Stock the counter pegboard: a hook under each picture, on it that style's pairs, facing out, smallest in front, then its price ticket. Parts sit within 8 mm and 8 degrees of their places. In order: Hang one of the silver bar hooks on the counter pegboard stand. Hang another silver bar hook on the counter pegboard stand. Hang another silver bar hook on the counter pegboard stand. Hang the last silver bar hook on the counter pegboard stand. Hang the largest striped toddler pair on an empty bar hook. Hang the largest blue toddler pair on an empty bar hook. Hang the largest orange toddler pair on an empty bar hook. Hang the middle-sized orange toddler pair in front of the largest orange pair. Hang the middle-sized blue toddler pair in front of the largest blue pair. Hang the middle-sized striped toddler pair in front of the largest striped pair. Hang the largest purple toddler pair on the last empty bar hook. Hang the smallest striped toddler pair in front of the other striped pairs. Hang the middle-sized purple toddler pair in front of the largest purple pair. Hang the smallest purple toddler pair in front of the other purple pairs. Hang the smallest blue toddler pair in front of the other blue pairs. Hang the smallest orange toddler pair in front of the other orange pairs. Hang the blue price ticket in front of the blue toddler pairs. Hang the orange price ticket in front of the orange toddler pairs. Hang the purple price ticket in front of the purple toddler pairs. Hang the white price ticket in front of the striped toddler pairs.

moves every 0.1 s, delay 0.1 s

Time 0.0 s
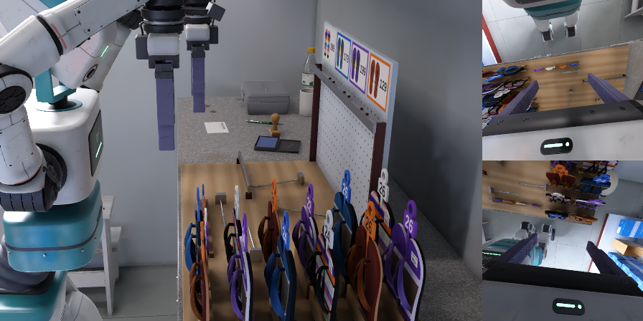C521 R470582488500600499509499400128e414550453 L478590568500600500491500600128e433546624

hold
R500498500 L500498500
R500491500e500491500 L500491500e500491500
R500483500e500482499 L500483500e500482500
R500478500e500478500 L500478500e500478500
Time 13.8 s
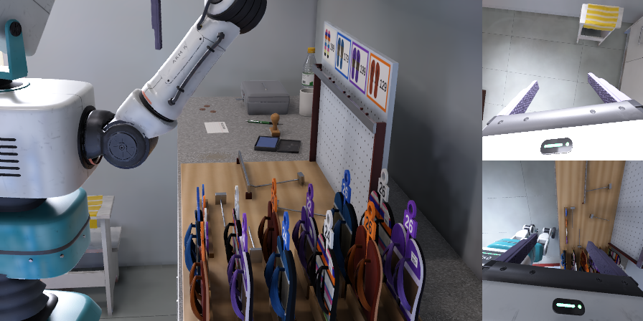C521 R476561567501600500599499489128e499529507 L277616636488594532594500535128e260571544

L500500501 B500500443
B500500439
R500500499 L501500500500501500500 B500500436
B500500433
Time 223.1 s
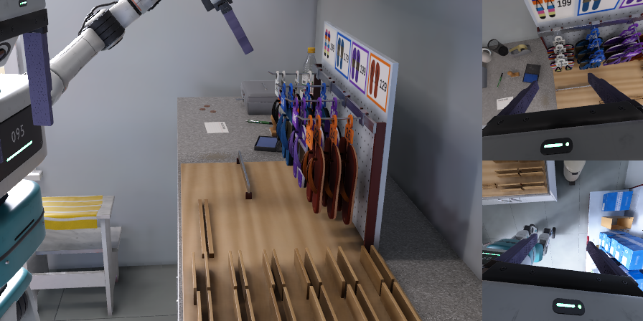C521 R434561417500600499489499401128e372528394 L506573647549587504510500400128e416559626

hold
hold
hold
hold
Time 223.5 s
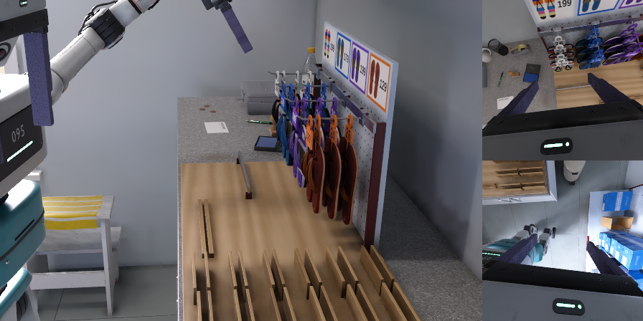C521 R434561417500600499489499401128e372528394 L506572647548587504510500400128e416559626

hold
hold
hold
hold
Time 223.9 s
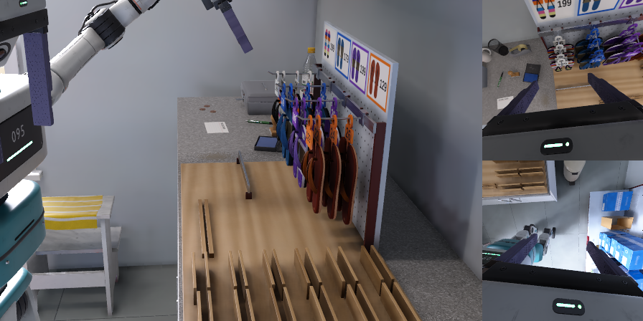C521 R434561417500600499489499401128e372528394 L506572647548587504510500400128e416559626

hold
hold
hold
hold
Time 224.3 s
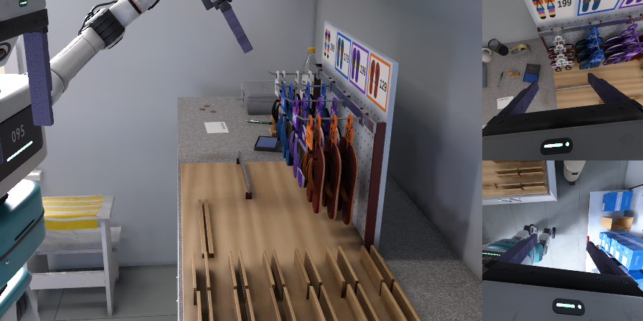C521 R434561417500600499489499401128e372528394 L506572647548587504510500400128e416559626

done
